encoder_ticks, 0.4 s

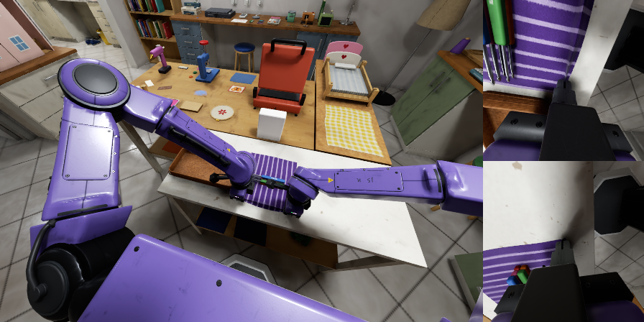R joints 114 27 53 122 77 68 -24, 371 -74 13, 1 0 -100, -100 -3 -1, 2. L joints 123 27 43 126 -64 -59 10, 368 105 13, 0 0 -100, -100 -3 0, 2. Torso joints 668. Base. Camera 118 23 596, 57 18 -80, 31 -95 0
3341,2359,2655,3436,2926,2824,1776,2,3447,2356,2542,3477,1321,1379,2163,2,668,0,0,2048

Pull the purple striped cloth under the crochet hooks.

3353,2365,2663,3428,2943,2837,1751,1,3460,2363,2549,3469,1349,1363,2145,1,668,0,0,2048
